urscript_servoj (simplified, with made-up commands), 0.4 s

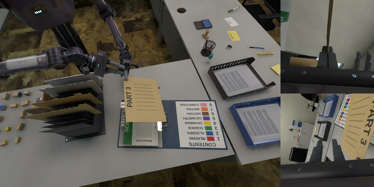R joints 61 21 -77 94 -16 -27 132, 582 168 1097, 58 72 -38, 16 -55 -82, 22. L joints -13 20 -7 90 -11 31 -58, 546 187 952, 88 -43 18, -2 35 94, 1. Torso joints 819. Base. Camera 982 62 1616, -41 20 -89, 52 85 -5
right: servoj([1.0620, 0.3693, -1.3427, 1.6477, -0.2845, -0.4653, 2.2971])
right: rq_move(205)
left: servoj([-0.2315, 0.3517, -0.1305, 1.5627, -0.1964, 0.5358, -1.0143])
left: rq_move(253)
set_torso([0.819])
set_base([0.000, 0.000, 0.0000])

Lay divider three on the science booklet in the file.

right: servoj([1.0617, 0.3705, -1.3430, 1.6507, -0.2833, -0.4667, 2.2964])
left: servoj([0.0391, 0.3686, -0.3480, 1.2177, -0.2566, 0.5525, -1.1543])
left: rq_move(255)
set_base([0.000, 0.000, -0.0003])
